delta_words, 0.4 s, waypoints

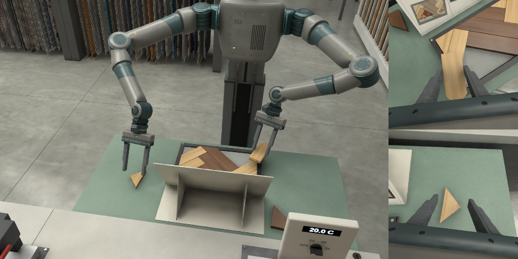R -255 1052 1084, -15 87 -48, -95 0 30, 77. L 300 1026 1187, -26 88 -39, -83 0 56, 54. Base. Camera 1953, 0 61 79, 100 0 0

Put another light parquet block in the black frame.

R right 0 L left 54 down 6 away 8 cw 18 close 6 B500500500
